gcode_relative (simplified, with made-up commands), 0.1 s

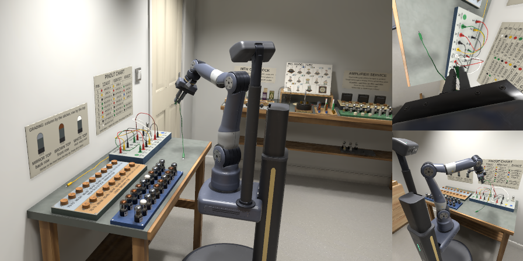R 380 -223 330, 52 -8 -85, 78 47 43, 10. Base. Camera -168 1675 767, 21 -93 -29, -97 -23 3

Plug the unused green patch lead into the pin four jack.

G91 G1 X20.7 Y2.3 Z-12.0 A-3.8 B0.1 C0.8 S0.0
